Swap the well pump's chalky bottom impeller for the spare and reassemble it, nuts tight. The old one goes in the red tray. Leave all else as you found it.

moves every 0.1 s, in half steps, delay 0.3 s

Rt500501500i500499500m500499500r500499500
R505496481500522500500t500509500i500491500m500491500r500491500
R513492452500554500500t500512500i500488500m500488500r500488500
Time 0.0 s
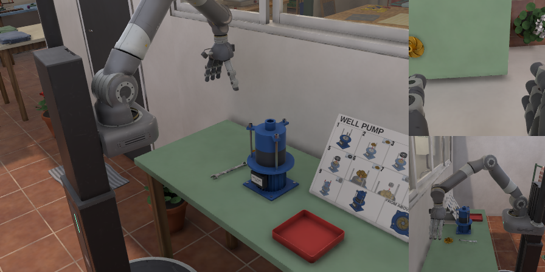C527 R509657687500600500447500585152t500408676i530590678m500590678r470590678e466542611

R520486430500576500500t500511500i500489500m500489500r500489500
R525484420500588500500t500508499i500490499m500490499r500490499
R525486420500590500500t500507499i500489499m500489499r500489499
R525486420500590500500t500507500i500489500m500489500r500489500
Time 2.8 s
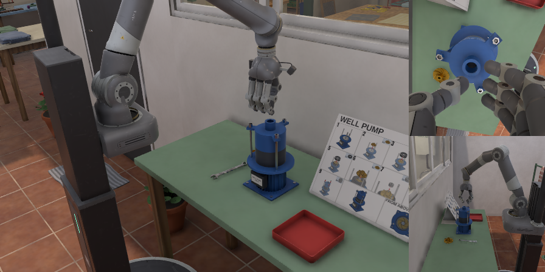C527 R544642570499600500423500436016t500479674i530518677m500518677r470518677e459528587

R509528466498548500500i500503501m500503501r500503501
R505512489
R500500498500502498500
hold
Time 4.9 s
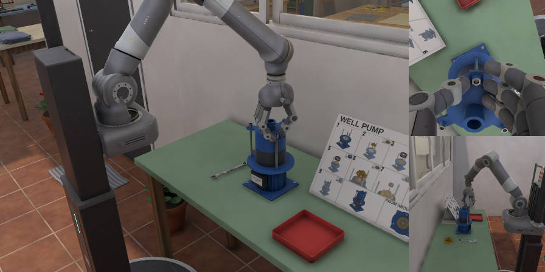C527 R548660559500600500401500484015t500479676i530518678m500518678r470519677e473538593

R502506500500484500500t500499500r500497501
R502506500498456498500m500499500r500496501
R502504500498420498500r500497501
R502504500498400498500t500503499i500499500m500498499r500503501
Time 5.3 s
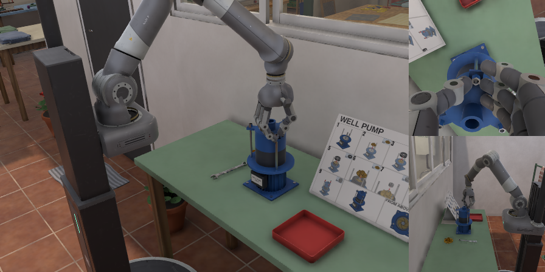C527 R548660559499600501403499477011t500480676i530513678m500514678r470516677e473537592

R502504498500392498500t500506498i500498499m500496498r500504501
R499504506500390500500t500509497i500496499m500491497r500503501
R495504511500390502500i500497499
R488504512500390502500r500499499
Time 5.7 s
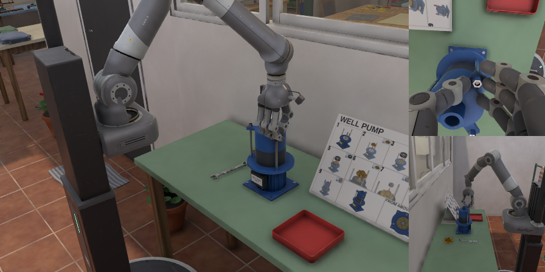C527 R550660557501600500447500415015t500480676i530512678m500518679r470514677e472534584

R479504509501390504500t500506498
R471504506501386504500
R484504502500382502500i500499500
R496504503501386504500t500502500
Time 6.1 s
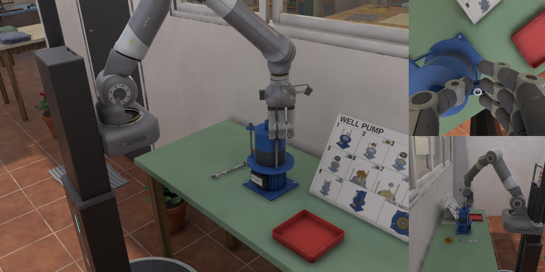C527 R550660558501600500523499403008t500485674i530510677m500517679r470514677e472533578

R501504504500388502500m500490497
R499504504500388502500t500503499m500489497r500499500
R496504503500390502500
R498504500500392502500t500503499i500499500
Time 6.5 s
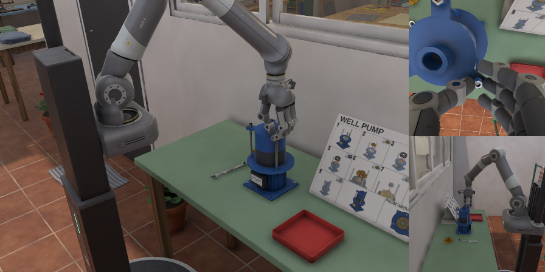C527 R549660559501600500588499452011t500485674i530509677m500519680r470513677e470531571

R500504498500390500500t500503499r500499500
R500504498500390500500t500504499m500494498
R502504498500392500500
R502504500500392502500
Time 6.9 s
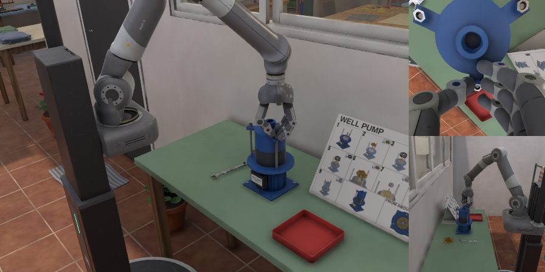C527 R548660559500600500597500522007t500485674i530508677m500515679r470513677e470531565

R502504502500392502500
R499504506500398502500t500506498m500488496
R491504509500436502500
R492498503500528500500
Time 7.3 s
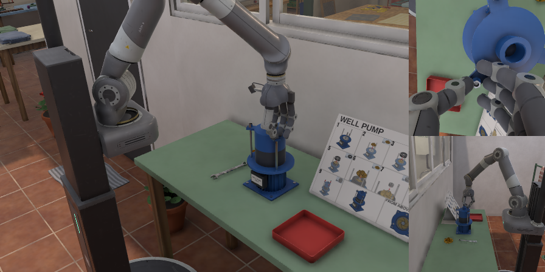C527 R550660557501600500543500590014t500483675i530508677m500520681r470512676e470531559

R490498501
hold
Rt500506498
hold
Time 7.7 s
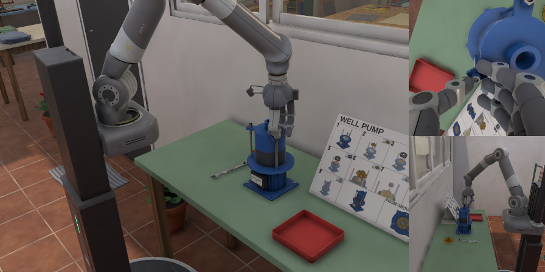C527 R551659557502600500546499589010t500483675i530508677m500517680r470512676e470531559

R498500502500500500500
hold
hold
hold
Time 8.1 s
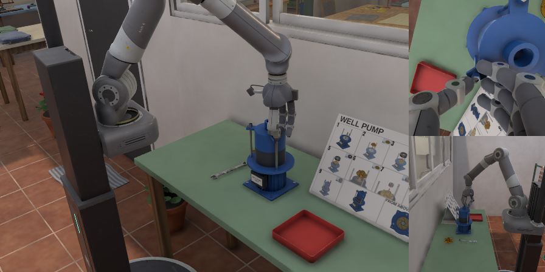C527 R551659557502600500546499589009t500483675i530508677m500516680r470512676e470531559

R500500500500500500500
hold
Rt500506498i500499500
Rt500506498r500499500
R500500500
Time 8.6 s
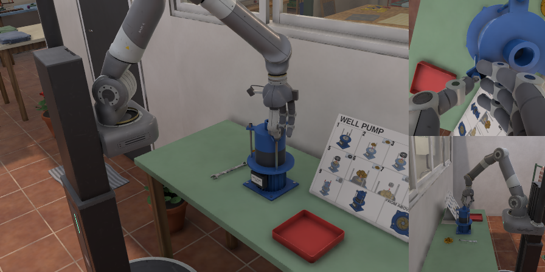C527 R551659557503600500547499588007t500484675i530508677m500515679r470512676e470531559

hold
hold
Rt500505498
Rm500494498
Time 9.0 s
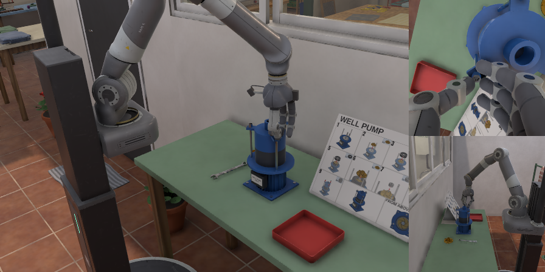C527 R551659557503600500547499588005t500485675i530507677m500514679r470511676e470531558

R495500505t500502499m500497499
R491498507500500502500t500499500m500501500
R489498508501500504500t500498500i500502500m500502500r500502500
Rt500497500i500504500m500503500r500504500
Rt500496500i500505500m500503499r500505500
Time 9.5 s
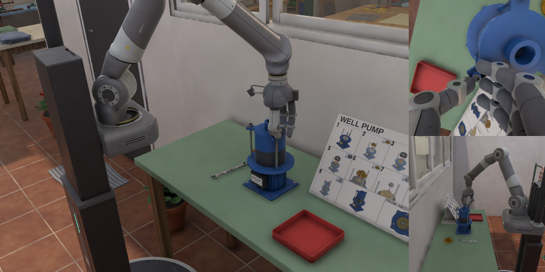C527 R551659557502600500547499588008t500484675i530507677m500515679r470511676e470531559

Rt500494500i500511500m500506499r500506500
Rt500493500i500511501m500504499r500505501
Rt500495501i500513502r500504501
Rt500499501i500514503r500503501
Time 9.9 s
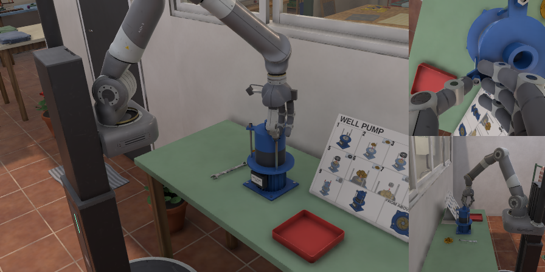C527 R550659557501600500547499588015t500480675i530510676m500518678r470516676e470531559

Ri500514503r500502501
Ri500514503
R501496506i500514503
R495494511498500502500
